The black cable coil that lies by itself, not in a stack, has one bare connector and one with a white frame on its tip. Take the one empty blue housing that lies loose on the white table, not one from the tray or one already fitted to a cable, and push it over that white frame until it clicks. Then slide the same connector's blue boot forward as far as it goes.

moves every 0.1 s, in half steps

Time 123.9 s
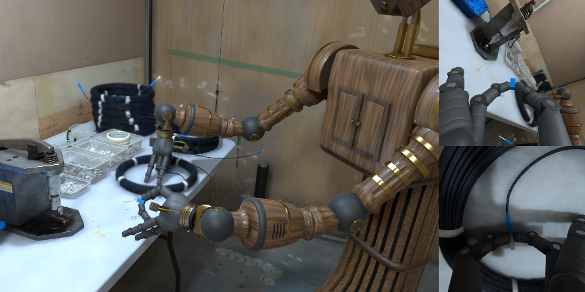C521 R459658575500600500475500403003t500488629i523601630m500509630r477603629e540616598 L463627463421517558524421556003t500513644i523414642m500492646r477414642e590620457

Rm500495500
Rt500500499i500501499m500498499r500499501
Rt500501498i500498502m500496497r500496504
Ri500495504r500493506
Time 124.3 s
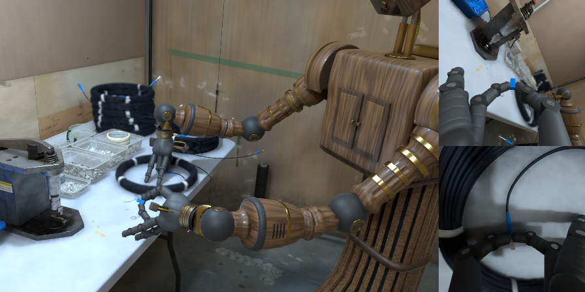C521 R459658575500600500475500403000t500489629i523601631m500507630r477603629e540616598 L463627463421517558524421556003t500513644i523414642m500492646r477414642e590620457

Rt500503499i500493506m500496498r500493506
Ri500492506r500493505
Ri500494505r500493506
Ri500493505
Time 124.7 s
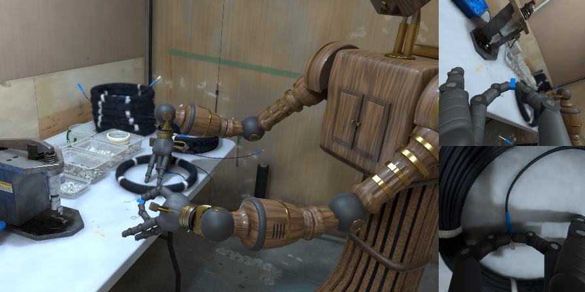C521 R459658574500600499475499403000t500489628i523598633m500507630r477598633e540616598 L463627463421517558524421556003t500513644i523414642m500492646r477414642e590620457

hold
R502502502i500494504m500495498 Lt500484493m500524488
R502494502504500501500r500497502 L500500498498500502500t500476487i500499499m500534478r500499499
R501484504504500503500r500499501 L502500498493502505500t500475486m500536476
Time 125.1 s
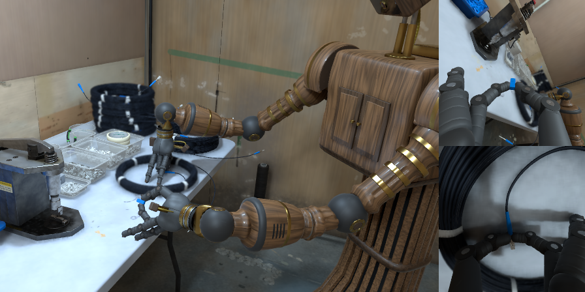C521 R459658574499600499475499403000t500489629i523595635m500506630r477596635e540616599 L463627463420517558525421556002t500512644i523414642m500492646r477414642e590620457

R502468502501500506500i500498501r500501499 L504500497491502507500i500501500m500537475r500501500
R502452500501502510500t500504498i500501500m500495497r500500499 L505500495489502509500i500503502r500503502
R509436505504512515500m500494496r500501499 L505500495485502510500i500504502r500504502
R517428510505524521500t500505498m500493496 L505502495482504512500
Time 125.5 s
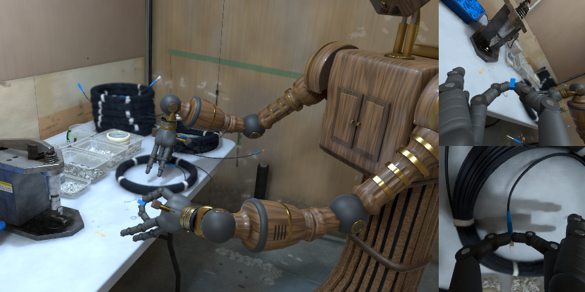C521 R460648575491600501471499404000t500490629i523595636m500506630r477593637e542615604 L464627462420517558530428563002t500511643i523416643m500492646r477416643e591620457

R522438515505534523500t500505497i500502499m500492495r500504497 L507502493482504514500
R526452518505540523500 L507500493482504514500i500502501r500502501
R532456514503542523500t500506497m500490494r500502498 L505500493482504512500
R537456509501542524500 L505500491484502514500i500503501r500503501
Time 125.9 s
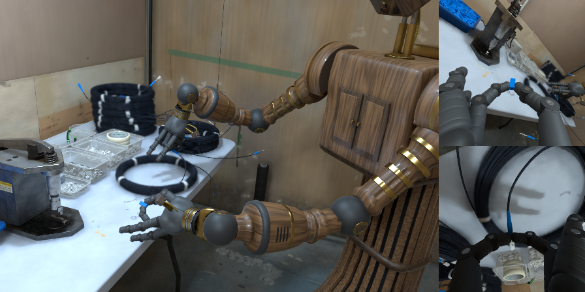C521 R465636579474596510445494417000t500490629i523595636m500506630r477596635e547612616 L465628461421517558539441571002t500511643i523419644m500492646r477419644e592621456

R542454504498540528500t500507496i500501499m500489493r500499500 L507500491484502514500
R547454496494540527500r500496503 L507502493482504514500
R546462486489540523500t500507495i500500499m500488492r500494504 L505502495482504514500i500502501r500502501
R539470479481540518500t500508495i500500499m500487491r500493504 L505502495482504512500
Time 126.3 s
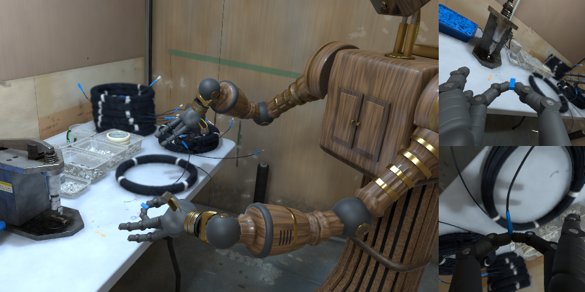C521 R475626578459590516425477438000t500490629i523593637m500506630r477593637e553608625 L466628459420516558547456577002t500511643i523421645m500492646r477421645e593622455

R530480474476540513500i500501499m500486491r500495503 L505502493482504512500
R522488469471540506500t500509494r500496503 L507502493482504514500
R519492466467538504500t500508495i500501499m500488493r500495503 L507502493482504514500
R517492466467538504500t500507495m500489493r500493504 L505502493482504512500
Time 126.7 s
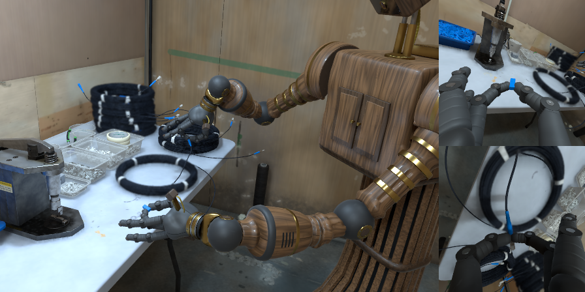C521 R480622571457590510413462469000t500490629i523590640m500506630r477587641e553608626 L467628457420517558553472580002t500511643i523423645m500492646r477423645e594623454

R519494466467538502500i500501500 L505502493482504512500
R519492466468538500500i500501499r500494503 L507502493482504514500
R521490466470538498500 L507502493482504514500
R521490466470538496500i500499501 L505500493482502514500
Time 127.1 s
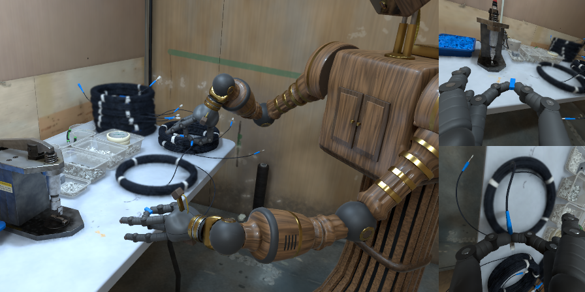C521 R485621563459591500409459506000t500490629i523588640m500506630r477580644e553609624 L469629456420517558557489581002t500511643i523423645m500492646r477423645e595623453

R521492466468540496500i500496502r500498501 L505500493484502514500
R519494466468540498500 L505502493484504514500
R513496461468538498500 L507502493482504512500
R508502453468536498500i500497502 L507500493482504512500
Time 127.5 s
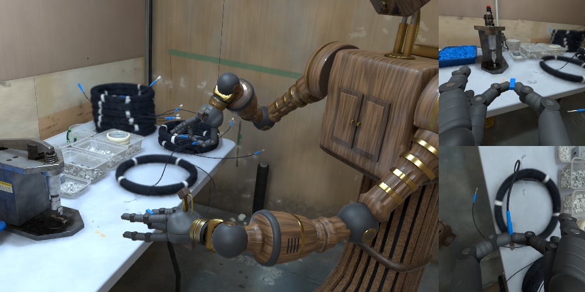C521 R489619555459591490416467542000t500490629i523584642m500506630r477578645e553613621 L470629454420516558559506580002t500511643i523423645m500492646r477423645e596624452

R500508441468536498500i500496502 L505502493482504514500
R493514434468538500500 L505502493482504514500
R489516430468538500500i500499500 L505502491482504512500
R491516430468538500500i500499500 L505502493482504512500
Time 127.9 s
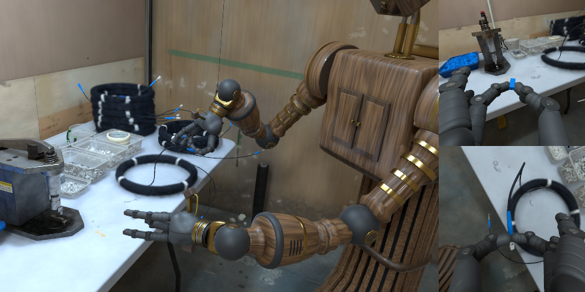C521 R488622541456588480432483571000t500490629i523581644m500506630r477578645e557627601 L471630452420517558560524576002t500511643i523423645m500492646r477423645e597624451

R497512429468538498500i500498501 L507502493482504514500
R502508426469538494500 L507502493482504514500
R506504422471536492500 L505500493484504514500
R509504420471536490500 L505500493484504514500
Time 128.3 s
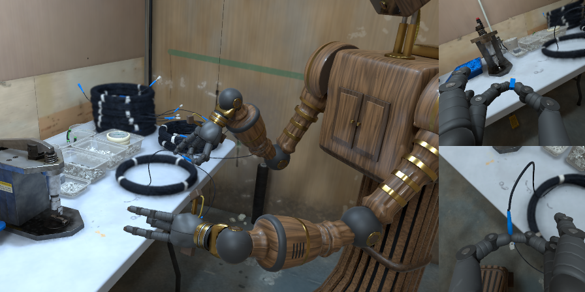C521 R488624524453584472455505589000t500490629i523579645m500506630r477578645e565636574 L472630451420516558559540570002t500511643i523423645m500492646r477423645e598625450

R507504420471538488500 L507502493482504512500
R501502421472538486500 L507502493482504514500
R485504419474538484500 L505500493482502514500
R469510419474538482500 L505502495482502512500
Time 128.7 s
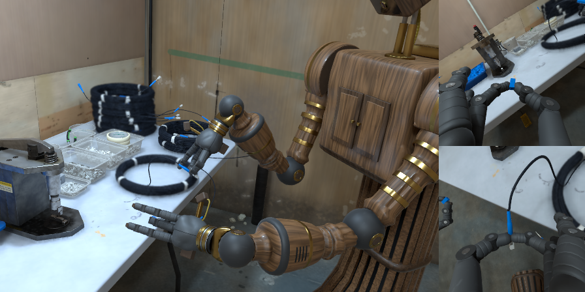C521 R487625505454583468485528595000t500490629i523579645m500505630r477578645e572636548 L474631449420516558556555562002t500511643i523423645m500492646r477423645e599625449

R455512417474536480500 L505502495482504514500
R448514418475536478500t500509494m500487491 L505502495482504514500
R446512418475536478500t500510493m500485489 L505500493482504512500
R448512418475536478500t500512492m500482488 L505500493482504512500
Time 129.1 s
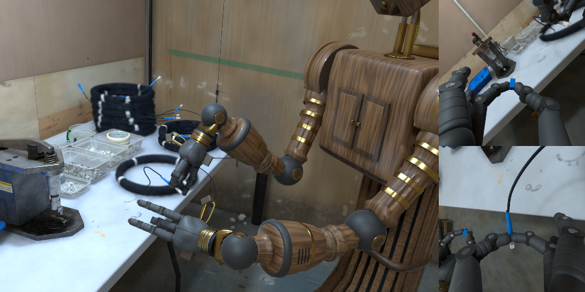C521 R476628487458583465518546587000t500490628i523579645m500505630r477578645e565629535 L475631447420516558551569552002t500511643i523423645m500492646r477423645e600626448

R448512418475536478500t500513491m500480486 L505500495484504514500t500477487m500538474
R448512420474536480500t500514489m500478483 L503502496484504512500
R453512429476532483500t500515489m500478482 L495502505489502509500
R459510442480526485500 L486500516493502505500
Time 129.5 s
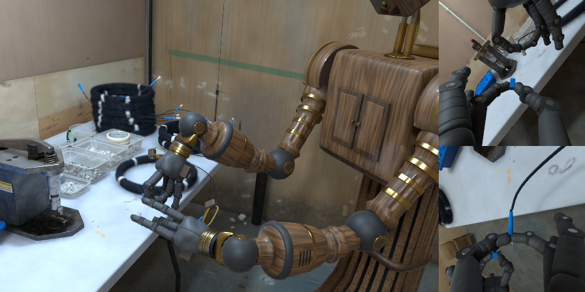C521 R466631470461583461544554571000t500490629i523579645m500505630r477578645e556620528 L475632447420516558546578543002t500511643i523423645m500492646r477423645e600626448

R470506456484520488500 L483498520496502503500
R480502469489514492500 L485496520498500502500
R490500485494508497500 L490500517
R499500494 L491500509
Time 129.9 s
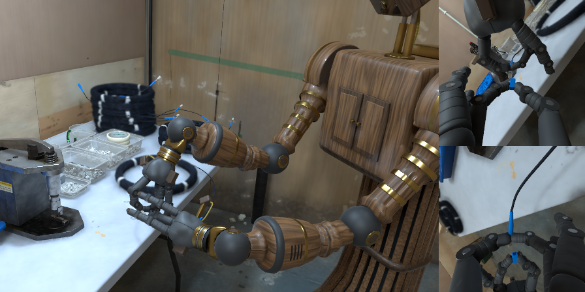C521 R460632462462582458559557558000t500491629i523579645m500505630r477578645e552616526 L471632452420516558545580540002t500511643i523423645m500492646r477423645e597624450

R497502510 L491498505
R495506522 L493498507
R498504518500498500500
R499502508
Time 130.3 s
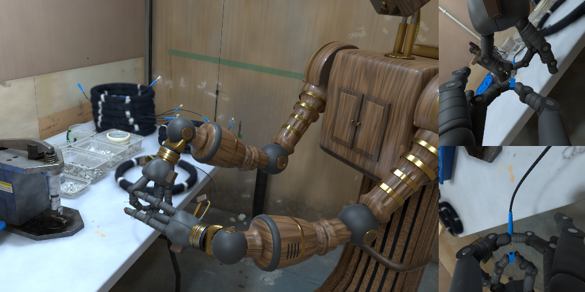C521 R459633464462582458558557558000t500491629i523579645m500505630r477578645e551617528 L470632453420516558545580540002t500511643i523423645m500492646r477423645e596624451

R499500504
R499500504
hold
hold
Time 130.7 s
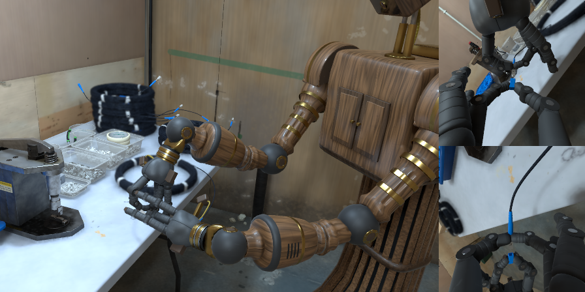C521 R459633465462582458558557558000t500491629i523579645m500505630r477578645e551617529 L470632453420516558545580540002t500511643i523423645m500492646r477423645e596624451

hold
R502500502 L503498496
hold
L502500498
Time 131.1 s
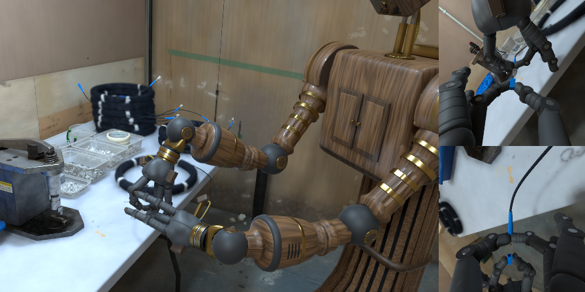C521 R459634465462582458558557558000t500491629i523579645m500505630r477578645e551617529 L470632452420516558545580540002t500511643i523423645m500492646r477423645e596624451

R500498502
hold
L500498502500500498500
R500498500 L497498504503500494500
R498498502502498502500 L495500505506502489500
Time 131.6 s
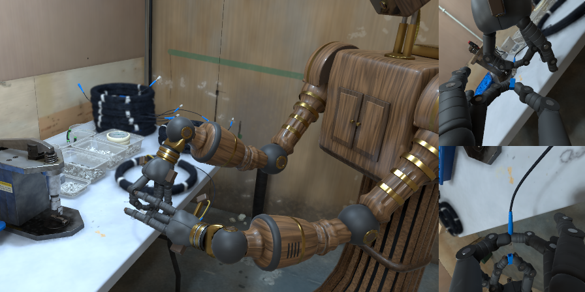C521 R459633465462582458558557558000t500491629i523579645m500505630r477578645e551617529 L470632453421517558547578541002t500511643i523423645m500492646r477423645e595623451

R498498502503496504500 L493502507508502485500
R500498502503496504500 L493500509508502483500
R500498502504498503500 L493500507506502483500
R498498502506498503500 L493500505506500487500
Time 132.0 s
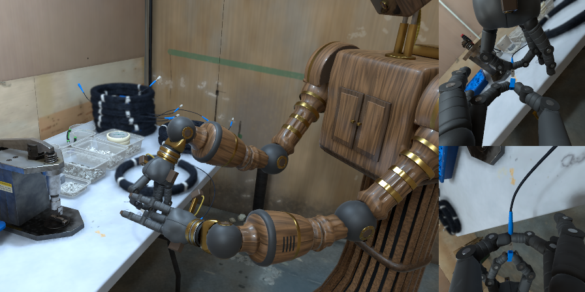C521 R459633466461582459555557561000t500491629i523579645m500505630r477578645e551617528 L469632454424522561555570544002t500511643i523423645m500492646r477423645e592620450

R496498503505496505500 L493502505505500491500
R497498504503496504500 L496500503503502492500
R500498502502498502500 L498498502
R500498500502498502500 L500498502500500498500
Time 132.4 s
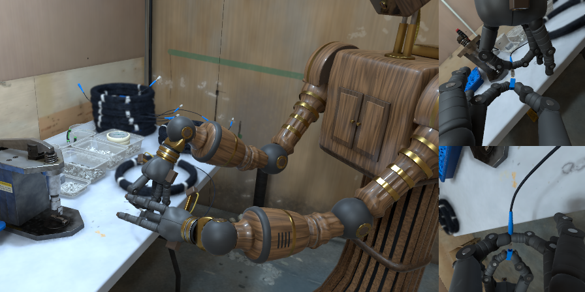C521 R458633466460583461552556564000t500491629i523579645m500505630r477578645e551617528 L467632455426526562561565546002t500511643i523423645m500492646r477423645e590619450

L502500500502500498500
hold
hold
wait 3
R502500498 L500500498
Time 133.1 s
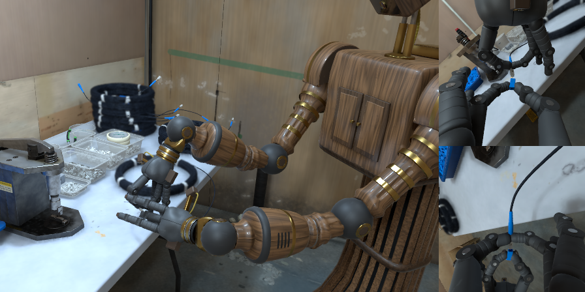C521 R458633466459583461552556565000t500491629i523579645m500505630r477578645e551617528 L467633455426526562561564547002t500511643i523423645m500492646r477423645e590619450

hold
hold
L500498502
R500498500502498500500 L497494506498500498500
L494490511497502496500
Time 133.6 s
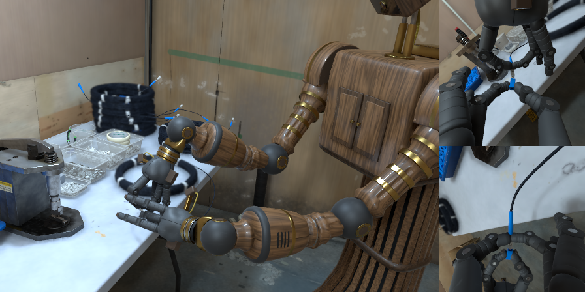C521 R458633466459583461551556565000t500491629i523579645m500505630r477578645e551617528 L467632455426527562562564546002t500511643i523423645m500492646r477423645e590619450

L495490509497502496500
R500500500 L497494504
L498494502t500477488m500538473
L497496504
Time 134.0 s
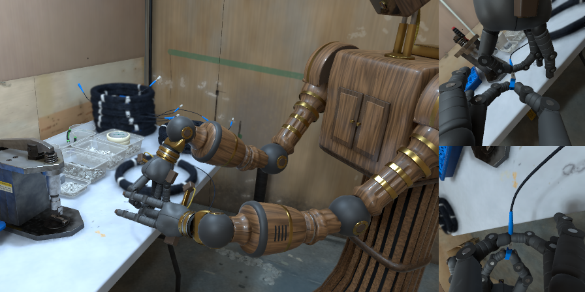C521 R458633466459583461551555566000t500491629i523579645m500505630r477578645e551616528 L466631456427529562563563545002t500511643i523423645m500492646r477423645e589617450

L497498504
hold
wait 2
L500498500
L502498498
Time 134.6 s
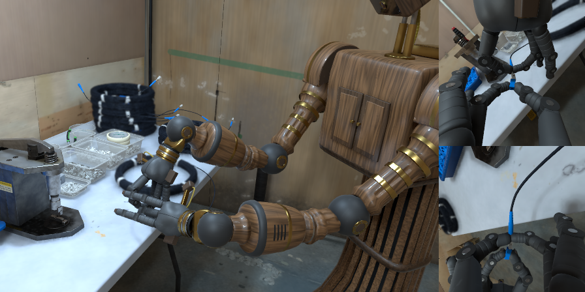C521 R458633466459583461551556566000t500491629i523579645m500505630r477578645e551616528 L466631457427529562563563545002t500511643i523423645m500492646r477423645e588617451

L502500498
L502504500
L502504502502500498500
L502504502505498495500
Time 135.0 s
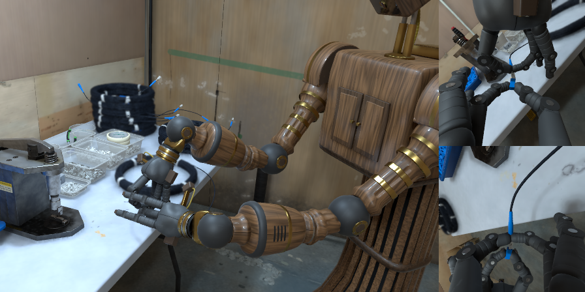C521 R458633466460583462551555566000t500491629i523579645m500505630r477578645e551616528 L466632457428529563564562545002t500511643i523423645m500492646r477423645e589618451

R500498500 L502506502507498491500
R500498498 L502508500510498489500
L500504500507498491500
R500498498 L500500502505498493500
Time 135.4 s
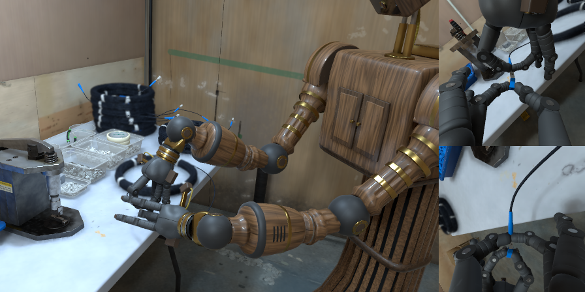C521 R458633466460583462551555566000t500491629i523579645m500505630r477578645e551616528 L466633457428530563567555550002t500511643i523423645m500492646r477423645e588617450

L500500502499500504500
R500498500498500498500 L500500502492502515500
L500500502488504516500
R500498500498502500500 L499500504487504518500
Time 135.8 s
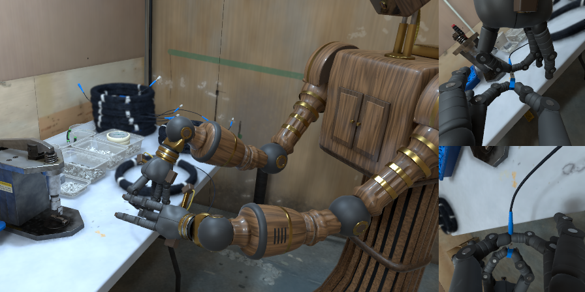C521 R458633466460583461552555566000t500491629i523579645m500505630r477578645e551616528 L466633457427528562563562547002t500511643i523423645m500492646r477423645e589618451

L499500504487504518500
R502498500498500500500 L500500502490502517500
R500498500496500497500 L500500502501500506500
R500500500495502493500 L500500502515496496500
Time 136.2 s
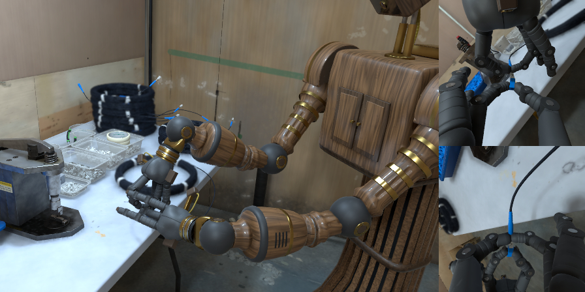C521 R458633466461583460552556564000t500491629i523579645m500505630r477578645e551617529 L466633457425523562557571542002t500511643i523423645m500492646r477423645e590619451

R500502500493502493500 L500500502521494497500
R502502500491502493500 L499502504518496498500
L499500504510498499500
L498496502
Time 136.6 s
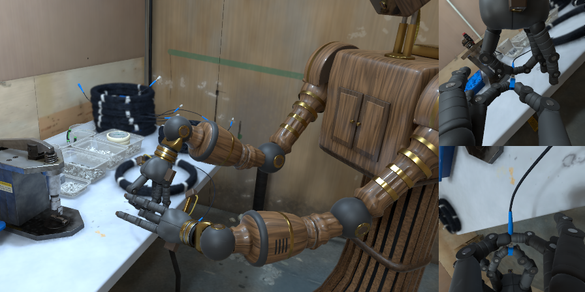C521 R458633466464582456556557561000t500491629i523579645m500505630r477578645e549617530 L466633458424517562557564552002t500511643i523423645m500492646r477423645e591619451

hold
R500500500 L500498502
hold
hold
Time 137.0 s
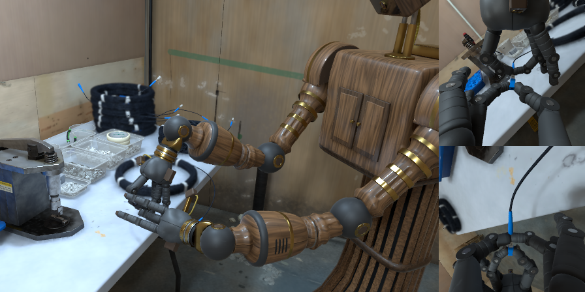C521 R458634466464582456556556561000t500491629i523579645m500505630r477578645e549617530 L466633458423517562557564552002t500511643i523423645m500492646r477423645e590619451

L497498504
R502500498 L495498507
R504500497 L493500507
R505500495 L493500509
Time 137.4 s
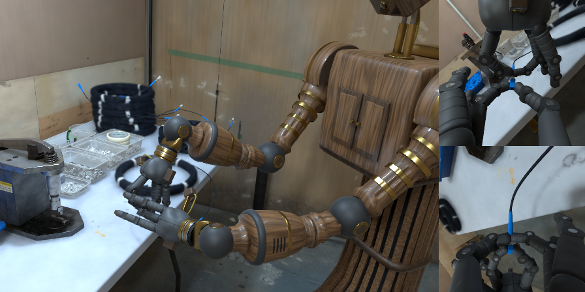C521 R458634466464582456556556561000t500491629i523579645m500505630r477578645e549617530 L465633459424517562557564552002t500511643i523423645m500492646r477423645e590619452

R507498493 L495498509
R511496491 L495498509
R512498487 L490500511
R513500482 L486502516
